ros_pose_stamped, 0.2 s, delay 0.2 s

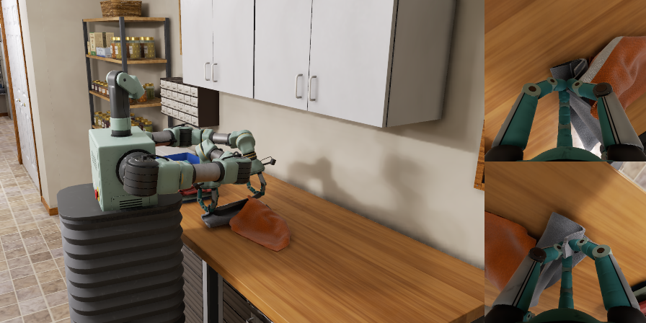R 382 153 69, 2 -11 -99, -13 99 -11, 7, tips 0 -3 147, 11 8 146, -14 12 146. L 627 197 88, 21 -27 -94, 11 -95 29, 0, tips 0 10 145, 7 -2 143, -4 -4 142. Base. Camera -187 -1480 765, 38 88 -28, 92 -40 1
right_pose: {position: {x: 0.3825, y: 0.1531, z: 0.0690}, orientation: {x: -0.064, y: 0.996, z: -0.055, w: 0.006}}
right_gripper: {position: 0.0071}
right_thumb: {thumb_x: 0.0000, thumb_y: -0.0030, thumb_z: 0.1468}
right_index: {index_x: 0.0110, index_y: 0.0077, index_z: 0.1462}
right_middle: {middle_x: -0.0139, middle_y: 0.0119, middle_z: 0.1458}
left_pose: {position: {x: 0.6272, y: 0.1966, z: 0.0876}, orientation: {x: 0.983, y: 0.068, z: 0.097, w: 0.142}}
left_gripper: {position: 0.0000}
left_thumb: {thumb_x: 0.0000, thumb_y: 0.0104, thumb_z: 0.1446}
left_index: {index_x: 0.0067, index_y: -0.0021, index_z: 0.1428}
left_middle: {middle_x: -0.0036, middle_y: -0.0040, middle_z: 0.1421}
base: {forward: 0.0000, left: 0.0000, turn_left: 0.000}

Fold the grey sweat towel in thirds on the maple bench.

right_pose: {position: {x: 0.3775, y: 0.1764, z: 0.0531}, orientation: {x: -0.049, y: 0.994, z: -0.095, w: -0.006}}
right_gripper: {position: 0.0153}
right_thumb: {thumb_x: 0.0000, thumb_y: 0.0191, thumb_z: 0.1320}
right_index: {index_x: -0.0137, index_y: -0.0077, index_z: 0.1276}
right_middle: {middle_x: 0.0109, middle_y: -0.0056, middle_z: 0.1285}
left_pose: {position: {x: 0.6311, y: 0.2191, z: 0.0622}, orientation: {x: 0.969, y: 0.030, z: 0.112, w: 0.217}}
left_gripper: {position: 0.0072}
left_thumb: {thumb_x: 0.0000, thumb_y: -0.0058, thumb_z: 0.1349}
left_index: {index_x: -0.0122, index_y: 0.0073, index_z: 0.1294}
left_middle: {middle_x: 0.0120, middle_y: 0.0066, middle_z: 0.1290}
base: {forward: 0.0000, left: 0.0001, turn_left: 0.000}
